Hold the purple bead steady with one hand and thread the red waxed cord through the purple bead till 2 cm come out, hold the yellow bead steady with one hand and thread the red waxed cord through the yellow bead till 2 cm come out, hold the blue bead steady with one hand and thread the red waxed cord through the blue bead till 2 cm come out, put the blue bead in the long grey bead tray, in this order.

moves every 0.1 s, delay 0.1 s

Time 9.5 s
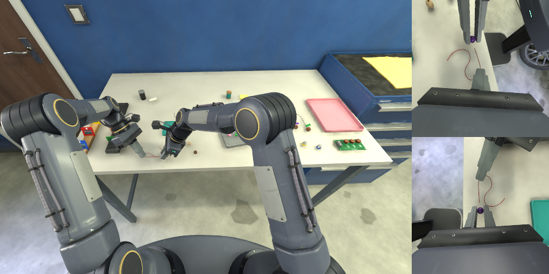C549 R454656359448585495492500600015e527560314 L435656358545582464471475408000e419562316

R498503499501501499500
R497504498
R497504498500502499500
R498502499
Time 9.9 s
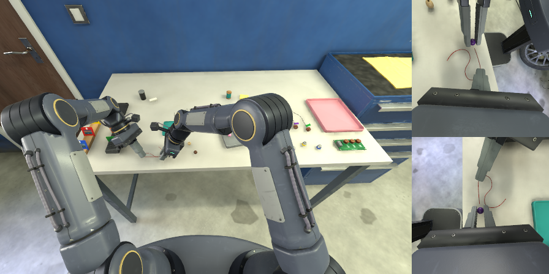C549 R453658359449586497493500600015e525560314 L435656358545582464471475408000e419562316

hold
hold
R499498498
R498498498
R498498498
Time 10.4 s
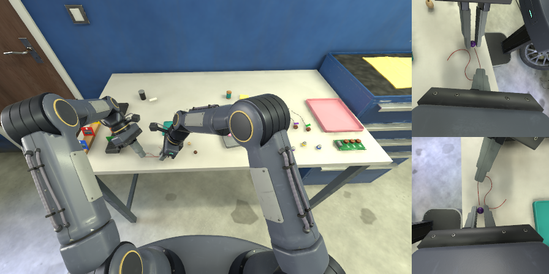C549 R452658359449586497494500600015e524560313 L435656358545582464471475408000e419562316

R499499498 L502500499
L504500500
L507500500
L509499499500498501500
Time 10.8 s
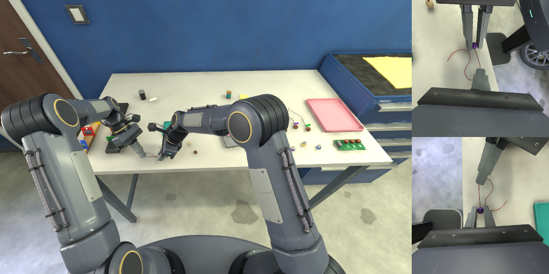C549 R451658358449586497494500600015e524560313 L436656359545582464471475408000e420562316

L510499499500496503500
L511499500501494506500
L511499499501492507500
L512499499500490508500
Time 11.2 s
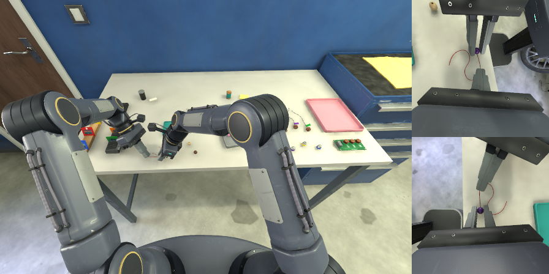C549 R451658358449586497494500600015e524560313 L440656359542584467479474406000e423559315

L512499499500490508500
L511499499501491508500
L510499498501491507500
L507498498500494505500
